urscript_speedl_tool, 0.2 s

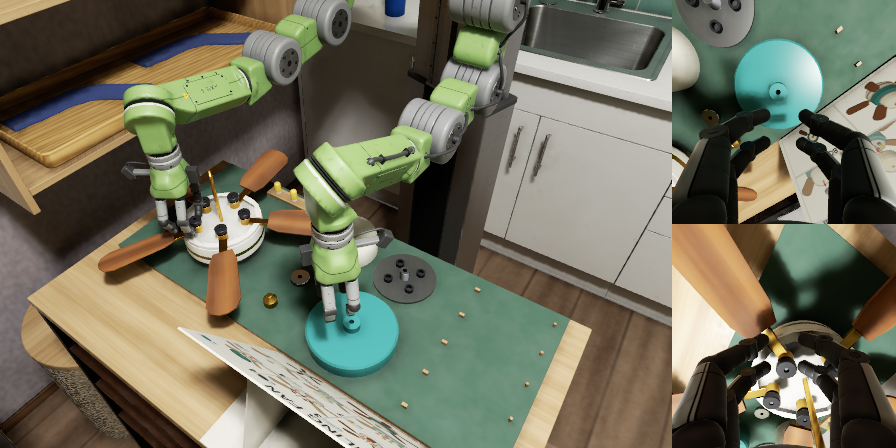R -324 678 727, 0 100 0, 5 -1 100, 32, tips 19 -24 146, 18 24 147, -18 24 147, -18 -24 146. L -18 647 496, 0 100 0, 22 0 -98, 31, tips 19 23 146, 18 -23 147, -18 -24 147, -18 23 146. Base. Camera 786, -2 69 72, 100 3 0

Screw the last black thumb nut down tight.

speedl(in_tool([-0.008, -0.037, 0.000, 0.02, -0.02, -2.05]), a=5) # right
rq_move(191) # right
set_thumb([0.000, 0.000, 0.000]) # right
set_index([0.000, 0.000, 0.000]) # right
set_middle([0.000, 0.000, 0.000]) # right
set_ring([0.000, 0.000, 0.000]) # right
speedl(in_tool([0.000, 0.000, 0.000, 0.00, 0.00, 0.00]), a=5) # left
rq_move(192) # left
set_thumb([0.000, 0.000, 0.000]) # left
set_index([0.000, 0.000, 0.000]) # left
set_middle([0.000, 0.000, 0.000]) # left
set_ring([0.000, 0.000, 0.000]) # left
set_base([0.000, 0.000, 0.00])
